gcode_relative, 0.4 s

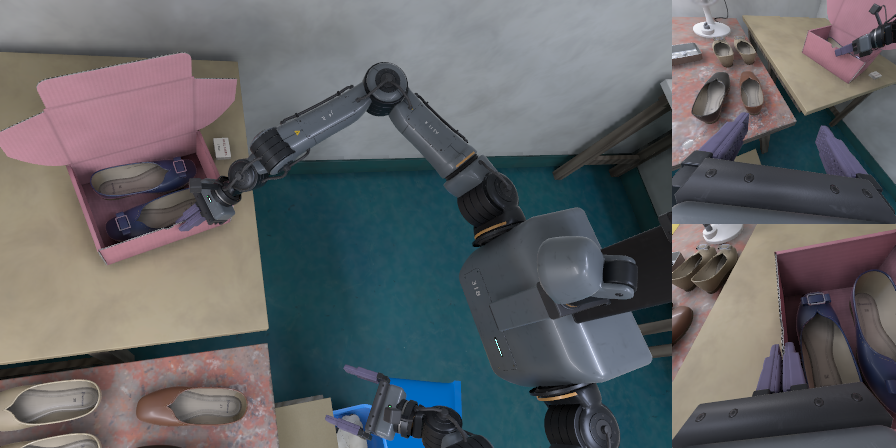R 673 -402 97, 69 16 -71, 23 -97 1, 7. L 442 58 185, 65 -53 -54, -62 -78 0, 94. Base. Camera 719 7 1173, -34 -28 -90, -92 28 26

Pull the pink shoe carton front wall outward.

T1 G91 G1 X-31.6 Y1.6 Z0.2 A0.1 B0.1 C15.3 S1.1
